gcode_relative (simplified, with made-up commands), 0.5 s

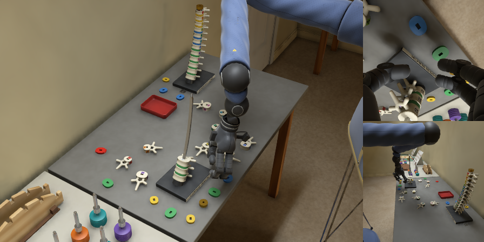R 605 -43 71, 22 13 -97, -27 96 6, 42, tips 0 -33 159, 15 32 160, -15 31 160. Base. Camera 597 1093 1183, 8 -78 -62, -99 -11 0

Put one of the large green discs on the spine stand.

G91 G1 X-11.6 Y40.2 Z-15.0 A-2.0 B4.7 C-13.1 S42.1
